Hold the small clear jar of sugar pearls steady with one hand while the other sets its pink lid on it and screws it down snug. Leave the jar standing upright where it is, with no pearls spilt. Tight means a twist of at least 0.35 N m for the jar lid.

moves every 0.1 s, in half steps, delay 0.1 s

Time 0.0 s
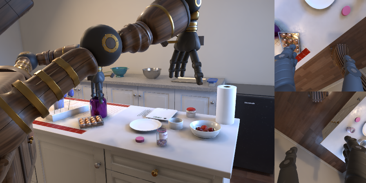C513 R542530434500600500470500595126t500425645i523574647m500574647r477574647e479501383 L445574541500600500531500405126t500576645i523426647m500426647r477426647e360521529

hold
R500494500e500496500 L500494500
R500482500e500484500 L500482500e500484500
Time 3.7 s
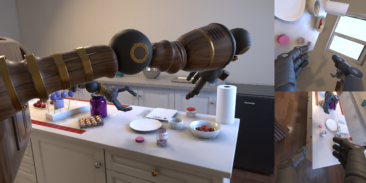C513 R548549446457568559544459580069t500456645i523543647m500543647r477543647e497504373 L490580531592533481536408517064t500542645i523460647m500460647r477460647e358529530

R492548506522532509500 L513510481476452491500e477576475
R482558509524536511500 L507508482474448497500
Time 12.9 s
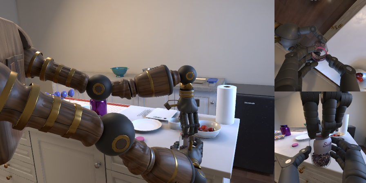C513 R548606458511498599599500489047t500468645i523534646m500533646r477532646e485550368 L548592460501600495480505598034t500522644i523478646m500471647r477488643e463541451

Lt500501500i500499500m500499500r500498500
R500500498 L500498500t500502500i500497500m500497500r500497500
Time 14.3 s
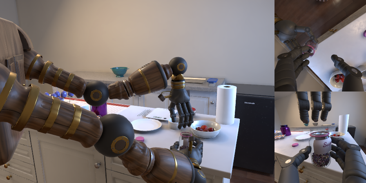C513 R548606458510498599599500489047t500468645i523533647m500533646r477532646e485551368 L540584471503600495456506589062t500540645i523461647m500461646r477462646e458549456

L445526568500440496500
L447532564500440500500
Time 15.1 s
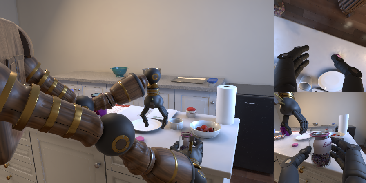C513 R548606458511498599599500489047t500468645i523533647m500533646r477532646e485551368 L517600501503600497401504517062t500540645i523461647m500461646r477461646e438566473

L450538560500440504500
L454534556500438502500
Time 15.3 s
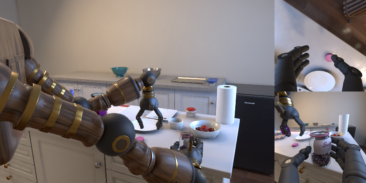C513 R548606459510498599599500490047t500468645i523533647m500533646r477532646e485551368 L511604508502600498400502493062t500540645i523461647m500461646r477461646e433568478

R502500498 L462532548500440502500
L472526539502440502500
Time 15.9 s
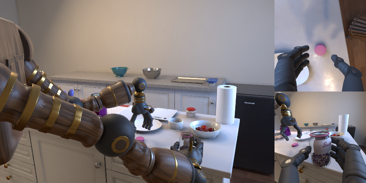C513 R548606458511498599599500489047t500468645i523533647m500533646r477532646e485551368 L501613522500600499424500435062t500540645i523461647m500461646r477461646e424570486

L496500500
L498500498500500500500
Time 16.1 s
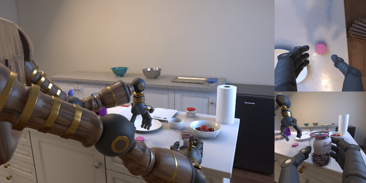C513 R548606458511498599599500489047t500468645i523533647m500533646r477532646e485551368 L500614523500600500427500432062t500540645i523461647m500461646r477461646e424570487

hold
L498508500t500497500i500501500m500501500r500501500
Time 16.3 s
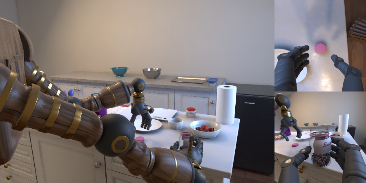C513 R548606458511498599599500489047t500468645i523533647m500533646r477532646e485551368 L500614522500600500427500431062t500540645i523461647m500461646r477461646e423570487

L498524502t500494499i500503500m500503500r500503500
L498542502t500498500i500501500m500501500r500501500
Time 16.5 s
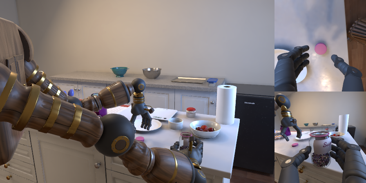C513 R548606458511498599599500489047t500468645i523533647m500533646r477532646e485551368 L500615522500600500427500431061t500540645i523461647m500461646r477461646e423571487

L498550502t500501500m500501500
L498546500t500493500i500508500m500508500r500508500
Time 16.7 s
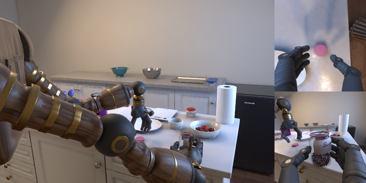C513 R548606458511498599599500489047t500468645i523533647m500533646r477532646e485551368 L500619523500600500427500431057t500537645i523463647m500462646r477463646e423571486

L498534500t500488500i500512500m500512500r500512500
L498518498t500488500i500512500m500512500r500512500
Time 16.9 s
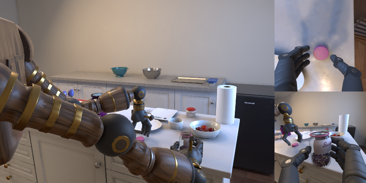C513 R548606459511498599599500489047t500468645i523533647m500533646r477532646e485551368 L500625523500600500427500431055t500537645i523464647m500464647r477464646e423572485

L498506498t500488500i500512500m500512500r500512500
R498498500 Lt500502500i500512500m500499500r500512500
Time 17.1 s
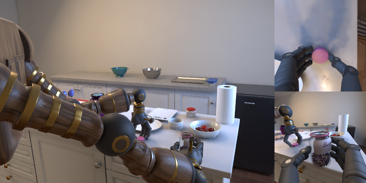C513 R548606458511498599599500489047t500468645i523533647m500533646r477532646e485551368 L500627523500600500427500432043t500530645i523472647m500470647r477473647e423572485

R500500502 L500502502t500495498i500502499m500504498r500501499
Lt500483495i500504498m500510497r500503498
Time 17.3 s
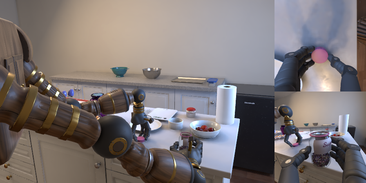C513 R547606458511498599599500489047t500468645i523533647m500533646r477532646e484551368 L499627522500600500427500432043t500530646i523477647m500469648r477479647e423572485

Lt500472490i500508496m500515496r500506497
L498500500t500471489i500511496m500517496r500509497
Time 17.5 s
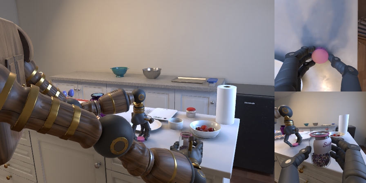C513 R548606458510498599599500489047t500468645i523533647m500533646r477532646e484552368 L500628523500600500427500431042t500529645i523477647m500470647r477480646e423572485

Li500513496m500520495r500509497
R500498498 Li500514496m500521495
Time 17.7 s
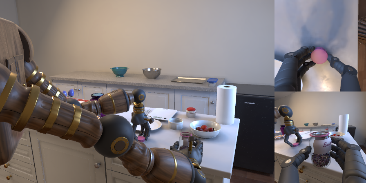C513 R547606458510498599599500490047t500468645i523533647m500533646r477532646e485551368 L500628523500600500427500431040t500526644i523477646m500468647r477481645e423572485

Lr500509497
hold
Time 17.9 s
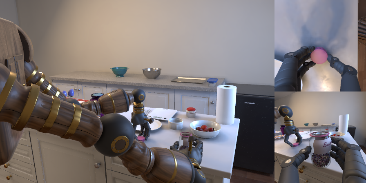C513 R547606458510498599599500490047t500468645i523533647m500533646r477532646e485551368 L499628523500600500427500432040t500526644i523477646m500468647r477481645e423572485

hold
L500488498
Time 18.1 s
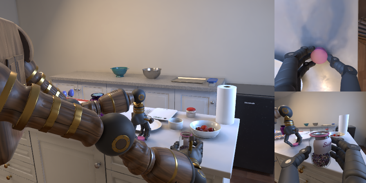C513 R548606458510498599599500489047t500468645i523533647m500533646r477532646e485550368 L499628523500600500427500432040t500526644i523477646m500468647r477481645e423572485

L500474498500498500500
L504456496500488500500
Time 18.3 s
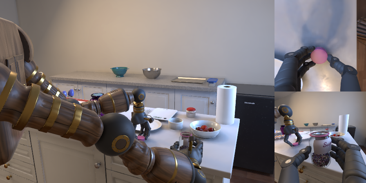C513 R548606458510498599599500490047t500468645i523533647m500533646r477532646e485551368 L500626523500600500427500431040t500526644i523477646m500468647r477481645e423572485

L508444490500474502500
L519436475500458500500
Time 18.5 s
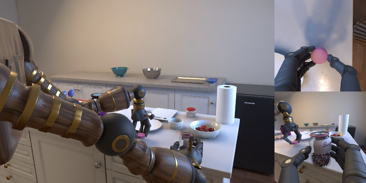C513 R548606458510498599599500490047t500468645i523533647m500533646r477532646e485551368 L500621522500600500432500427040t500526644i523477646m500468647r477481645e423572485

L528434461500446500500
L536442450500442500500
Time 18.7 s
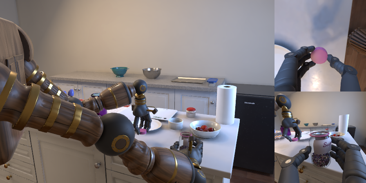C513 R548606458510498599599500489047t500468645i523533647m500533646r477532646e485551368 L503613519500600500447500415040t500526644i523477646m500468647r477481645e425571485

L542450446500442500500
L544454442500442498500
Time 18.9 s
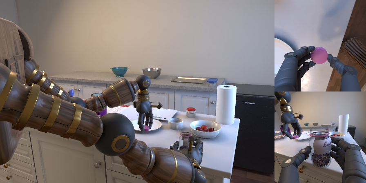C513 R548606458511498599599500489047t500468645i523533647m500533646r477532646e485551368 L507607513500600500467500406040t500526644i523477646m500468647r477481645e429570482

L544456440500442496500
L544458440502442492500
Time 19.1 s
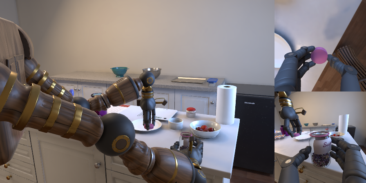C513 R548606458511498599599500489047t500468645i523533647m500533646r477532646e485551368 L512602507501600500489500401040t500526644i523477646m500468647r477481645e434568477

L542456440502442490500
L541456438500442490500
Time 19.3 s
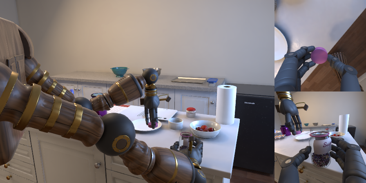C513 R547606459510498599599500490047t500468645i523533647m500533646r477532646e485551368 L517598500504600502512501401040t500526644i523477646m500468647r477481645e437568473

L545456438498442490500
L547458438496442490500
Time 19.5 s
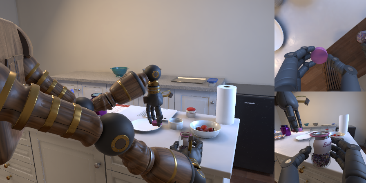C513 R547606458510498599599500490047t500468645i523533647m500533646r477532646e485551368 L522593493508600503534500406040t500526644i523477646m500468647r477481645e441566468

L548460440494442492500
L546464440494442496500
